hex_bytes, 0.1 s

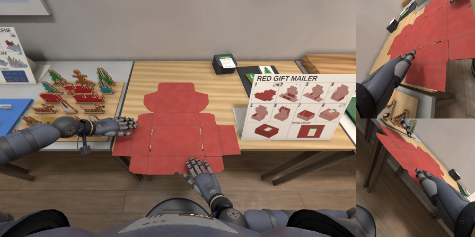R 81 658 124, -7 98 20, -36 -21 91, 29, tips 56 104 74, 27 143 97, 5 152 103, -17 142 101, -40 123 85. L -278 620 319, 0 100 5, -81 3 -59, 28, tips 55 -104 75, 26 -141 100, 5 -153 103, -17 -145 97, -39 -121 88. Base. Head 0 56. Camera 1449, 0 82 57, 100 0 0

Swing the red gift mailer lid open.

8487A28707D080880BB068008008008008008008008008008008008008008008006EF7C080C8057CB81BB7D800800800800800800800800800800800800800800800800800800800800
